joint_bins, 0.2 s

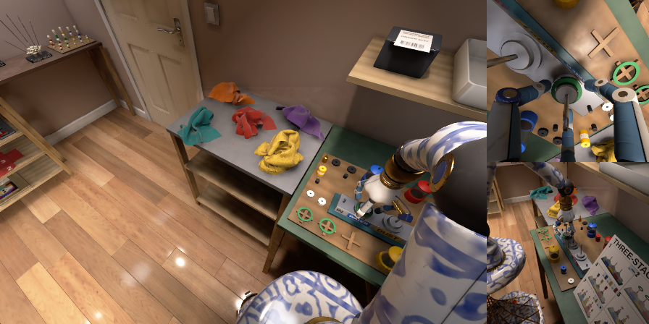R joints -23 22 -23 114 11 47 -109, 470 28 76, 0 0 -100, -23 97 0, 59, tips 0 -38 146, 33 19 147, -32 19 147. Torso joints 464. Base. Camera 4 192 682, 53 34 -78, 54 -84 0

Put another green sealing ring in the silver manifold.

117 113 127 136 120 134 141 120 128 126 128 130 129 128 127 129 128 128 128 128 128
